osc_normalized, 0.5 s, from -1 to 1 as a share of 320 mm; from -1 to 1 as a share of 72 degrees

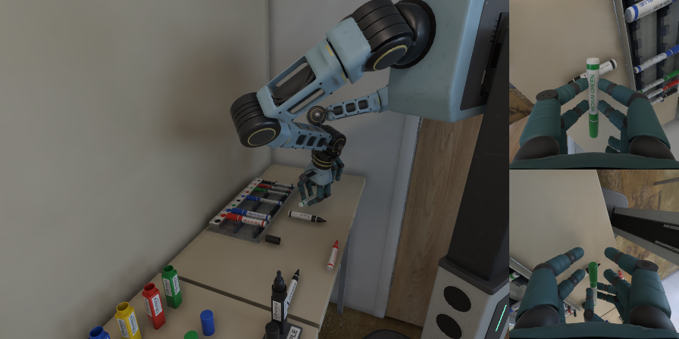R 382 25 117, -37 2 -93, -91 -19 36, 27, tips 19 -21 131, 19 22 131, -19 22 131, -19 -22 131. L 348 134 89, 27 6 -96, 94 19 27, 8, tips 18 11 129, 19 -13 130, -19 -13 130, -19 11 130. Base. Camera -323 719 576, 80 -45 -40, -51 -86 -4

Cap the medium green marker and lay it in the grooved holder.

[0.000, 0.000, 0.000, 0.000, 0.000, 0.000, 0.51, 0.000, 0.000, 0.000, 0.000, 0.000, 0.000, 0.000, 0.000, 0.000, 0.000, 0.000, 0.000, 0.000, 0.000, 0.000, 0.000, 0.000, 0.000, 1.00, 0.000, 0.000, 0.000, 0.000, 0.000, 0.000, 0.000, 0.000, 0.000, 0.000, 0.000, 0.000, 0.037, -0.055, 0.106]
